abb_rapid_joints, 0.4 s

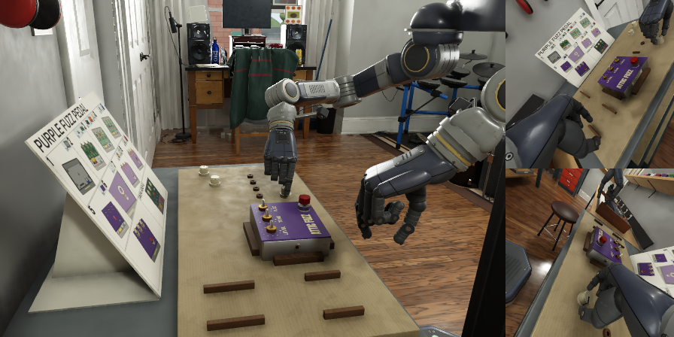R joints 65 66 -90 98 95 -66 -51, 433 -172 39, 1 3 -100, 22 98 3, 20, tips 15 22 124, 15 70 126, 6 43 74, -10 40 66, -22 39 60. L joints 83 68 -80 128 67 -73 16, 397 225 131, 3 -1 -100, -91 42 -3, 16, tips 15 -25 124, 15 -69 126, 6 -43 74, -10 -40 66, -21 -39 59. Torso joints 481. Base. Camera 669 680 405, -17 -93 -34, -99 17 1
T_ROB_R: MoveAbsJ [65.1,66.1,-90.3,98.1,95.1,-66.4,-50.5], vmax, fine, tool0;
T_ROB_R: g_MoveTo 19.5;
T_ROB_R: Set_thumb [15.1,22.4,124.1];
T_ROB_R: Set_index [15.0,70.4,125.6];
T_ROB_R: Set_middle [6.4,43.5,74.4];
T_ROB_R: Set_ring [-9.9,40.3,66.1];
T_ROB_R: Set_little [-21.7,39.1,59.6];
T_ROB_L: MoveAbsJ [82.6,68.2,-80.5,128.0,66.8,-73.3,16.4], vmax, fine, tool0;
T_ROB_L: g_MoveTo 16.2;
T_ROB_L: Set_thumb [15.1,-24.8,124.3];
T_ROB_L: Set_index [15.3,-68.9,125.6];
T_ROB_L: Set_middle [5.9,-43.2,74.0];
T_ROB_L: Set_ring [-9.8,-40.2,66.0];
T_ROB_L: Set_little [-21.0,-39.4,59.1];
Set_torso [481.0];
Set_base [0.0,0.0,0.0];

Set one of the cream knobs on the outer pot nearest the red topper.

T_ROB_R: g_MoveTo 6.6;
T_ROB_R: Set_thumb [15.2,31.8,124.9];
T_ROB_R: Set_index [16.1,60.2,125.8];
T_ROB_R: Set_middle [6.4,43.4,74.5];
T_ROB_R: Set_ring [-10.5,40.4,65.8];
T_ROB_R: Set_little [-21.0,39.0,59.5];
T_ROB_L: g_MoveTo 16.3;
T_ROB_L: Set_thumb [15.0,-24.9,124.3];
T_ROB_L: Set_index [15.0,-68.8,125.3];
T_ROB_L: Set_middle [5.8,-43.6,73.4];
T_ROB_L: Set_ring [-9.8,-40.6,65.8];
T_ROB_L: Set_little [-20.7,-39.4,59.2];
Set_base [-0.1,0.0,0.0];
